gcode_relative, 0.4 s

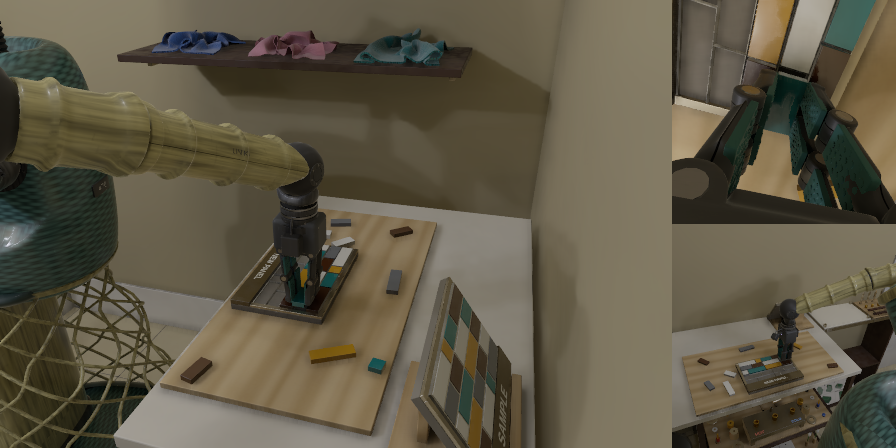R 659 -176 61, -1 0 -100, 99 -17 -1, 22. Base. Camera 835 -987 617, -12 88 -46, 99 13 -2

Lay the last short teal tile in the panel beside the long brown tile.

G91 G1 X0.4 Y1.0 Z-4.8 A0.0 B0.0 C0.0 S17.6
